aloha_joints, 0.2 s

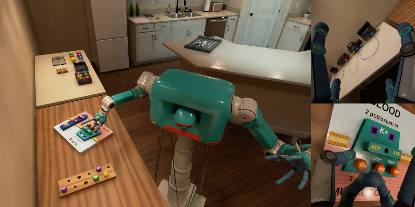R joints -43 27 33 129 33 -69 117, 173 -592 941, 40 -33 -85, -66 -75 -2, 36, tips 0 -25 124, 94 0 110, 0 25 124, 17 0 79. L joints -14 37 61 123 -63 82 -129, 289 462 1253, 75 -65 -14, -66 -75 -3, 126, tips 0 73 123, 73 0 123, 0 -73 123, -73 0 123. Torso joints 585. Base. Camera 962 237 1904, -74 -35 -57, -45 89 3
[-0.239, 0.646, 1.072, 2.149, -1.106, 1.440, -2.246, 1.00, 0.000, 0.073, 0.123, 0.073, 0.000, 0.123, 0.000, -0.073, 0.123, -0.073, 0.000, 0.123, -0.752, 0.480, 0.577, 2.244, 0.571, -1.207, 2.041, 0.29, 0.000, -0.025, 0.124, 0.094, 0.000, 0.110, 0.000, 0.025, 0.124, 0.017, 0.000, 0.079, 0.585, 0.000, 0.000, 0.000]

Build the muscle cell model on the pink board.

[-0.239, 0.646, 1.072, 2.148, -1.106, 1.440, -2.246, 1.00, 0.000, 0.073, 0.123, 0.073, 0.000, 0.123, 0.000, -0.073, 0.123, -0.073, 0.000, 0.123, -0.735, 0.534, 0.541, 2.274, 0.616, -1.219, 1.982, 0.29, 0.000, -0.025, 0.124, 0.094, 0.000, 0.110, 0.000, 0.025, 0.124, 0.017, 0.000, 0.080, 0.585, 0.000, 0.000, 0.000]
